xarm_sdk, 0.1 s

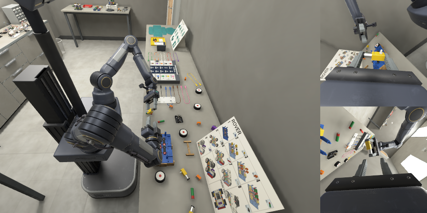R 386 -100 220, 0 99 -10, -66 7 75, 40. L 386 21 184, 0 -98 -22, -62 17 -77, 62. Base. Camera 379 -607 853, 7 70 -71, 100 -5 4
right.set_servo_cartesian([385.7, -99.6, 220.0, 97.8, 41.1, -174.7])
right.set_gripper_position(307)
left.set_servo_cartesian([386.3, 20.9, 184.4, -106.1, -37.2, -170.0])
left.set_gripper_position(476)
base.move(0.0, 0.0, 0.0)

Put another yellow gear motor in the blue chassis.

right.set_servo_cartesian([385.1, -65.1, 213.0, 90.6, 44.8, -179.3])
left.set_servo_cartesian([387.9, 15.2, 204.9, -93.2, -43.8, -177.7])
left.set_gripper_position(399)
base.move(-0.1, 0.0, 0.0)
